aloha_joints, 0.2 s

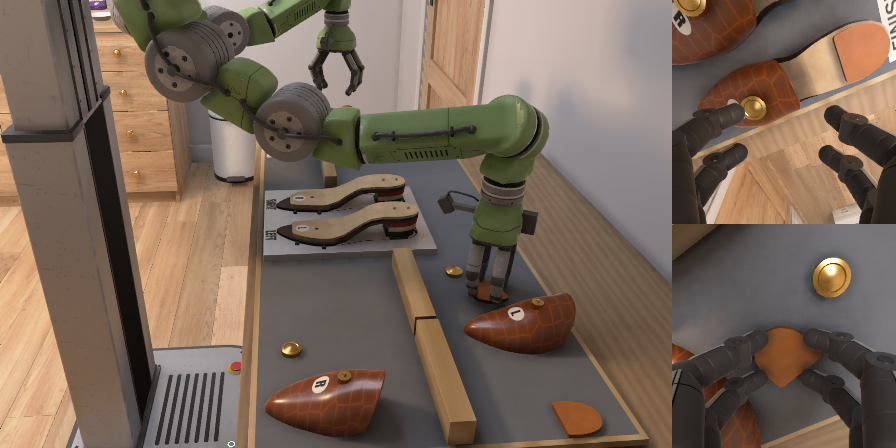R joints 19 27 23 49 137 124 57, 590 -369 28, 0 0 -100, 49 87 0, 26, tips 19 -19 145, 18 23 146, -18 21 146, -18 -22 146. L joints 28 -26 87 52 60 -148 6, 423 379 124, 0 0 -100, -89 45 0, 61, tips 19 38 146, 18 -38 146, -18 -39 147, -18 38 147. Torso joints 705. Base. Camera 281 -1136 565, 8 87 -48, 100 -9 1
[0.489, -0.459, 1.520, 0.913, 1.056, -2.588, 0.103, 0.48, 0.019, 0.038, 0.146, 0.018, -0.038, 0.146, -0.018, -0.039, 0.147, -0.018, 0.038, 0.147, 0.324, 0.478, 0.407, 0.857, 2.383, 2.167, 1.000, 0.20, 0.019, -0.019, 0.145, 0.018, 0.023, 0.146, -0.018, 0.021, 0.146, -0.018, -0.022, 0.146, 0.705, 0.000, 0.000, 0.000]

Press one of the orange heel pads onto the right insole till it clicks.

[0.489, -0.459, 1.521, 0.913, 1.056, -2.588, 0.103, 0.48, 0.019, 0.038, 0.146, 0.018, -0.039, 0.146, -0.018, -0.038, 0.147, -0.018, 0.038, 0.147, 0.324, 0.469, 0.425, 0.860, 2.378, 2.189, 0.962, 0.09, 0.019, -0.013, 0.144, 0.018, 0.012, 0.142, -0.018, 0.011, 0.143, -0.018, -0.010, 0.142, 0.705, 0.000, 0.000, 0.000]
